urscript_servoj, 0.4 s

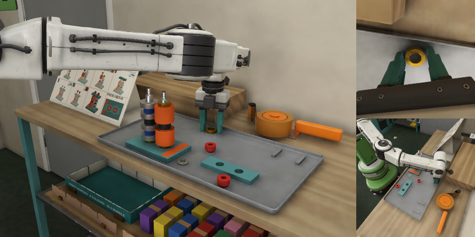R joints 21 83 -99 51 -90 79 0, 951 93 17, 0 0 -100, 51 -86 0, 42. Torso joints 406. Camera 248 -585 432, 60 71 -37, 76 -64 0
servoj([0.3599, 1.4452, -1.7222, 0.8829, -1.5722, 1.3742, 0.0022])
rq_move(142)
set_torso([0.406])

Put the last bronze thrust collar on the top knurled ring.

rq_move(190)
